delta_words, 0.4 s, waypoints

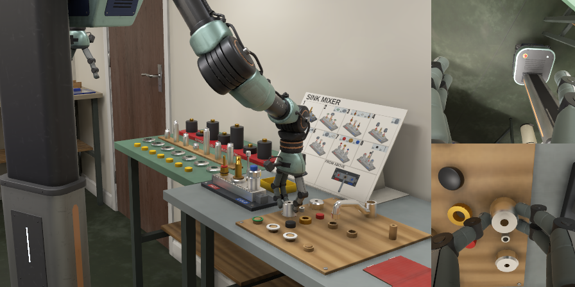R 196 500 1343, 0 100 0, -54 0 84, 28, tips 0 -23 145, 12 22 147, -12 22 147. L -474 209 1869, 0 100 0, 87 0 -50, 126, tips 0 75 145, 12 -74 147, -12 -74 147. Base. Camera 531, 0 24 97, 100 0 0

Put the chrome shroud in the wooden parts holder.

R left 1 up 14 tipaway 0 open 10t500494500i500505500m500505500 L right 0 tipaway 0 B500500500
